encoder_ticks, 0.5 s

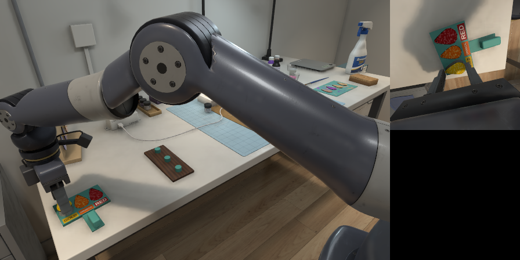R joints -11 71 34 0 76 118, 700 122 782, -1 0 -100, -95 30 0, 50. Torso joints 416. Base. Camera 207 324 1193, 46 -74 -49, -86 -51 -3
1925,2850,2435,2047,2909,3393,50,416,0,0,2048

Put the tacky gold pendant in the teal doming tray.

1925,2861,2439,2047,2894,3393,47,416,0,0,2048
